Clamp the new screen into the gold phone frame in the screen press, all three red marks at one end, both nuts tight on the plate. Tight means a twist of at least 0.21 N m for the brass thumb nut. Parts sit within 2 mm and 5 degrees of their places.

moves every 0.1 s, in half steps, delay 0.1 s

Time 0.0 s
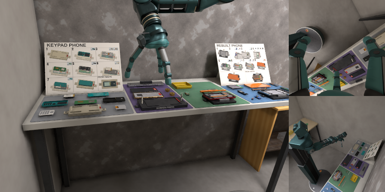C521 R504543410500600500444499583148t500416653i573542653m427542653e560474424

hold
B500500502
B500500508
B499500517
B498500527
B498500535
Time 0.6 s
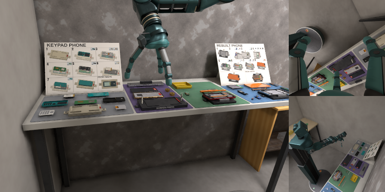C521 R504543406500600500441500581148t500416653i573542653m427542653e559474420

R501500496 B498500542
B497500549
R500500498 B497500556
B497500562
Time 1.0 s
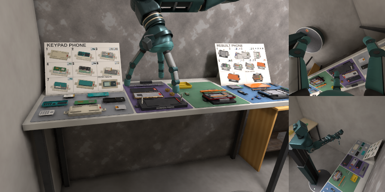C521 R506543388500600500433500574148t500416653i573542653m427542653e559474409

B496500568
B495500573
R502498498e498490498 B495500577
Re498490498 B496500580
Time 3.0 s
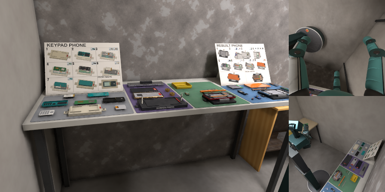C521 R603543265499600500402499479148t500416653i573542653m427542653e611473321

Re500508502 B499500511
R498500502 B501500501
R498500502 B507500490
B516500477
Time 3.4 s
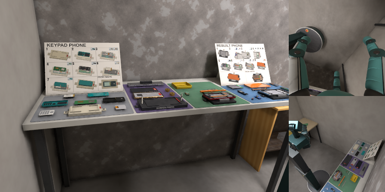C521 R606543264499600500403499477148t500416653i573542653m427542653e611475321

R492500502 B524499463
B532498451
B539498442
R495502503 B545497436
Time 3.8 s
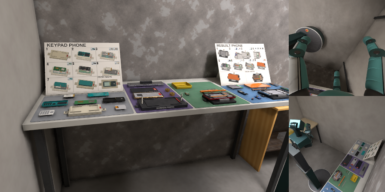C521 R584543268499600500401499486148t500416653i573542653m427542653e596475324

R497500503 B549496428
B552496424
B553496424
B554496423
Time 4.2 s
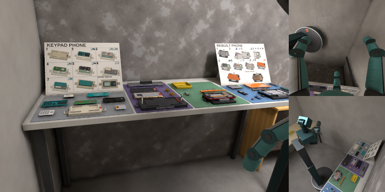C521 R537543285499600500400499507148t500416653i573542653m427542653e561475337

B552496424
B550496428
B546496435
B541497443
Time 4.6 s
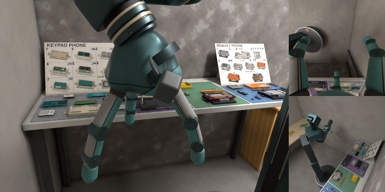C521 R486543318500600500405500532148t500416653i573542653m427542653e519475365

B534498453
B526498464
R505498495 B518499474
B510499487
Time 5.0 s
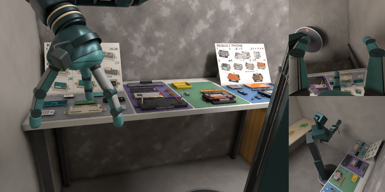C521 R464543339500600500410500543148t500416653i573542653m427542653e506475378

R507498494
hold
hold
hold
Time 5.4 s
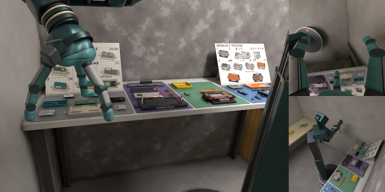C521 R462543342500600500411500545148t500416653i573542653m427542653e503475381

hold
R490504522500512498500t500503500i498499500m502499500 B500500500
R485508544501524496500t500508500i493496500m507496500
R478514568500532492500t500512500i490494500m510494500
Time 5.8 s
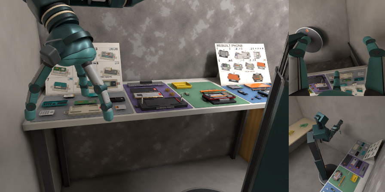C521 R460544345501600500414500550148t500418653i571541653m429541653e503481384

R471516584498538492500t500510500i491495500m510495500
R463518596497534497500t500508500i491495500m509495500
R458520599498522502500t500505500i491495500m509495500
R451518594501502514500t500505500i491495500m509495500
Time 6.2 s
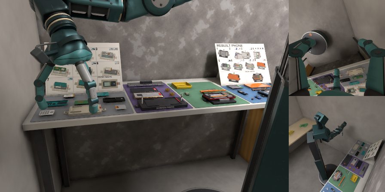C521 R454547363504600499428504569120t500431653i559534653m441534653e501487397

R447518589505486523500t500506500i492495500m508495500
R446516575508468529500t500507500i497498500m503498500
R447512558513456532500t500508500i497498500m503498500
R454510543515448532500t500501500i495497500m506497500
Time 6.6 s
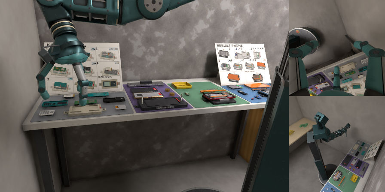C521 R443551379490600501422492562104t500437653i551530653m449529653e500488403

R462508535516444525500t500512500i478487497m522487497
R471506527514442519500t500501500i499500500m500500499
R476504521514440517500t500501499m494503500
R484504520515440513500
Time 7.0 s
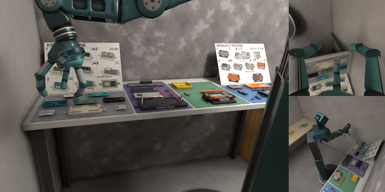C521 R434552387470596502408471525078t500446653i539522652m462522652e499487404

R488502519514440509500
R492500518515438503500
R496500521516438499500
R503498522517440494500
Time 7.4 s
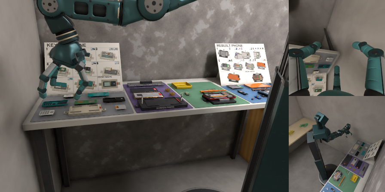C521 R431553392465593496410465473096t500443652i548528653m451528653e500488403

R507500525519442492500
R508498527519440494500
R510500529520440496500
R515500530518440498500
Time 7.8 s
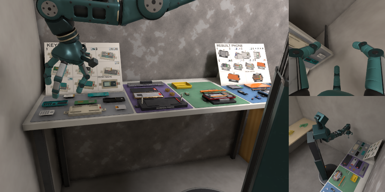C521 R432553397471596495430475433096t500443652i548528653m451528653e502492403

R521498532516440499500
R539498539516442501500
R555498546519444502500
R571496556519452502500
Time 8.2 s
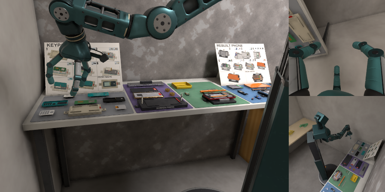C521 R438552405474596495465486407096t500443652i549528653m451528653e513510406

R581494564518462500500
R581494573518472496500
R576494578517482492500
R570496581514488489500
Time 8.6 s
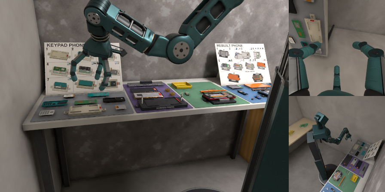C521 R455551420475597501491499400096t500443652i549528653m451528653e528524412

R569498581510492488500
R569498583508496488500
R569496583506498489500
R567498584503500487500
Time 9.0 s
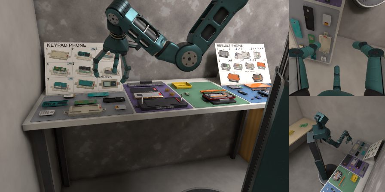C521 R470550438483598507496506400096t500443652i549528653m451528653e536530419

R565498586501502485500
R562500589497502484500
R558502592493504485500
R553504595493504487500
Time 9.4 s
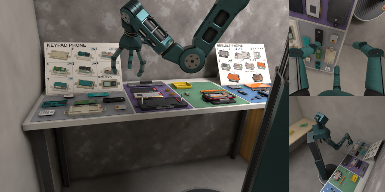C521 R484550457493600505496505400096t500443652i549528653m451528653e540532428

R550502598494502491500
R542502599494494493500
R536504601497484497500
R528504592500476498500
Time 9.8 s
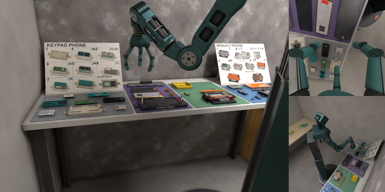C521 R493551475499600501496501400096t500443652i549528653m451528653e542531435

R521504581500474500500
R517504568500474500500
R514504556502478500500
R509500533502486502500
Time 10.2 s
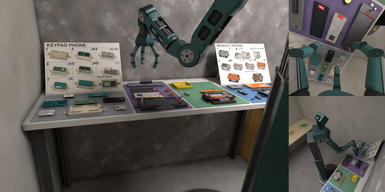C521 R498552494500600499517499401096t500443652i549528653m451528653e545530445

hold
R500500500
hold
hold
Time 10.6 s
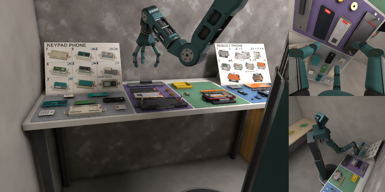C521 R499552497500600500521500402096t500443652i549528653m451528653e546530445

hold
R500502500
R500512500e498512500
R500528500e498528500
R500542500e500540500
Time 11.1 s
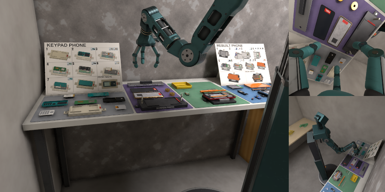C521 R499554497500600500521500402096t500443652i549528653m451528653e546533445

R500552500e503544497
R500550500e503544497
R500544500e500542500
R500540500e498542500
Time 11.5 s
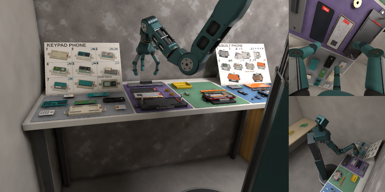C521 R499564497500600500521500402096t500443652i549528653m451528653e546542445

R500542500e500542500
R500542500e500542500
R500540500e498542500
R500540500e498542500
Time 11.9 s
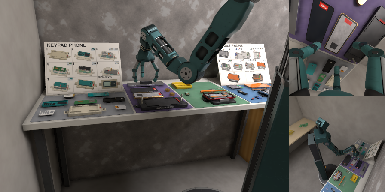C521 R499572497500600500521500402096t500443652i549528653m451528653e547549444

R500532500e497540503
R500520500e495530503
hold
hold
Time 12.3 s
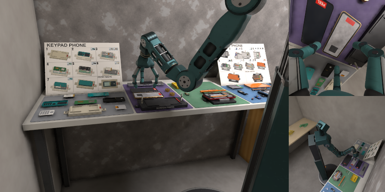C521 R499579497500600500521500402096t500443652i549528653m451528653e546558445

hold
hold
hold
R519510494
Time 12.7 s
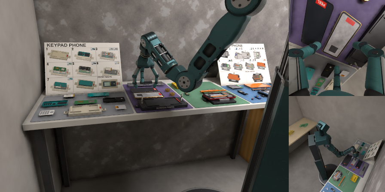C521 R499579497500600500521500402096t500443652i549528653m451528653e546558445

R536520488
R536534488
R523544491
R509544496
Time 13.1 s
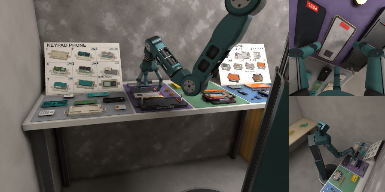C521 R505584495500600500521500402096t500443652i549528653m451528653e551560442

R502538500
R500528500
R502520500
R502510500
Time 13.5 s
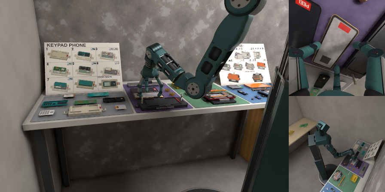C521 R506592495500600500521500402096t500443652i549528653m451528653e555562439

R500504500
hold
Rt500500501
Rt500504501i498499500m502499500
Rt500509501i493496500m507496500
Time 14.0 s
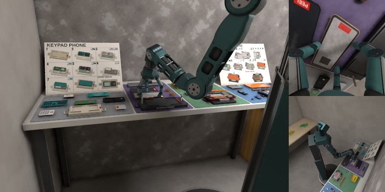C521 R506592495500600500521500402095t500444653i548528653m451528653e555563439

Rt500512500i490494500m510494500
Rt500503500i496498500m504498500
Rt500506499i493496499m507496499
Rt500509498i490494498m511494498
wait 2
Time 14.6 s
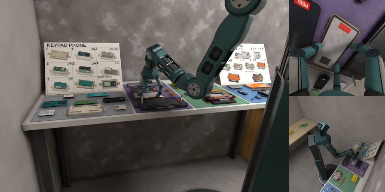C521 R506592495500600500521500402080t500448652i540523652m460523652e555563438

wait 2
R500490502
R500478502
R502464498
R506458491498500500500
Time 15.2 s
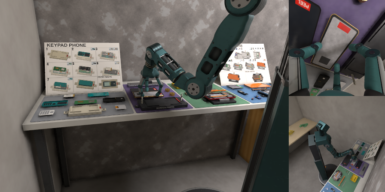C521 R506590495500600500521500402079t500447652i539522652m461522652e554562439

R517454474496498501500
R527454455
R540466436496496501500
R547482424496496499500
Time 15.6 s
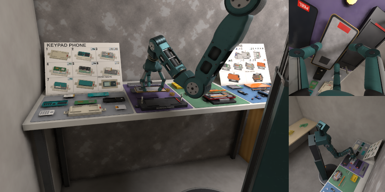C521 R509581490499600498521499402079t500447652i539522652m461522652e554562439

R549496422496496499500
R546506427496498499500
R535516443496498501500
R524522460496498501500
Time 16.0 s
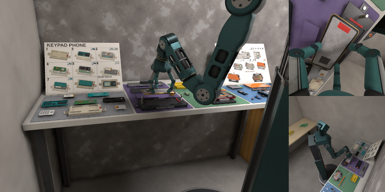C521 R519579474499600496524496403079t500447652i539522652m461522652e563566430

R513526477
R506526489
R502518498498500500500
R502506500
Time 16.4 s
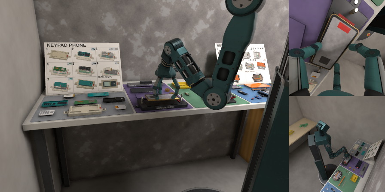C521 R523585468499600494525495403079t500447652i539522652m461522652e570567424

hold
hold
R500506500
R500512500500500498500
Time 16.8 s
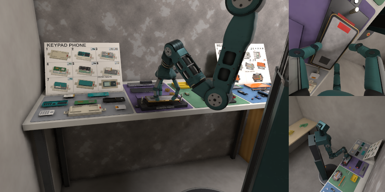C521 R523586468499600493525494403079t500447652i539522652m461522652e571567424

R500512500
R498506502
R500502502
R502502502
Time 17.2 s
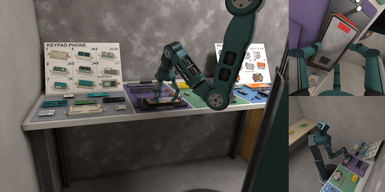C521 R523588468500600493525494403079t500447652i539522652m461522652e572567424

R502504502504498501500
R502504500508498500500
R500508498510500498500
R500508498508500498500
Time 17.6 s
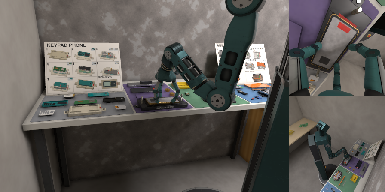C521 R523589468499600496525496403078t500447652i539522652m462522652e573567422

R500506500506500499500
hold
hold
Rm506497499
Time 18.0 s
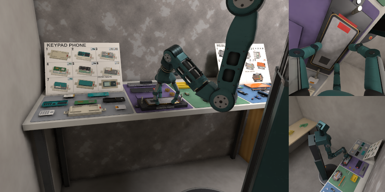C521 R523590468500600500525500403078t500446652i538522652m462522652e575567421

Rt500508500i498499500m502499500
Rt500502500i505503500m495503500
Rt500497500i510506500m490506500
Rt500496500i511506500m489506500
Rt500495500
Rt500495500i503502500
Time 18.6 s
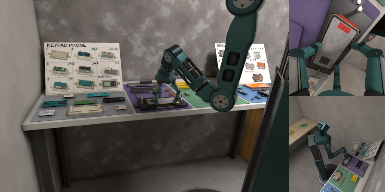C521 R523590468500600501525500403092t500446652i548527652m453527652e575567421

R500502500t500495500
R500500500
R500488500
R498474502
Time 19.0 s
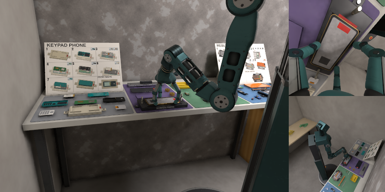C521 R523589468500600501525500403098t500442652i549528652m451528652e574567421

R496462509t500501500
R490460521t500502500
R477466548
R468474572
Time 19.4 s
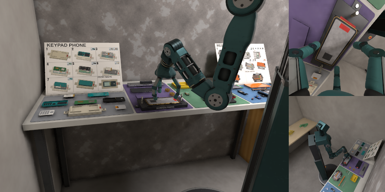C521 R522582471500600501525501403098t500442652i549528652m451528652e566567427

R462486590
R457494597
R458500599
R457500597
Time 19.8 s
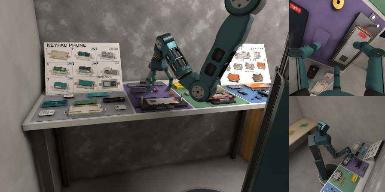C521 R513579490501600500525500403097t500443652i549528652m451528652e555562441

R459500597
R460502592
R466506579
R470510562
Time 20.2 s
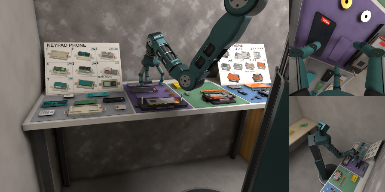C521 R505579510501600500525499403097t500443652i549528652m451528652e547555453

R479518543
R486524530
R493516516
hold
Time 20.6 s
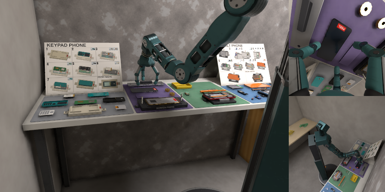C521 R501583519501600500525500403097t500443652i549528652m451528652e545552456

hold
hold
R500522498
R500540498500498500500
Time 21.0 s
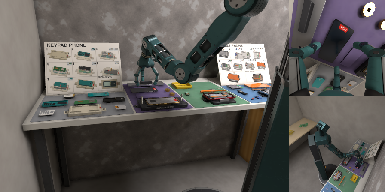C521 R501583519500600500525500403097t500443652i549528652m451528652e545552457

R499542496
R500532498
R500526498
R500520498
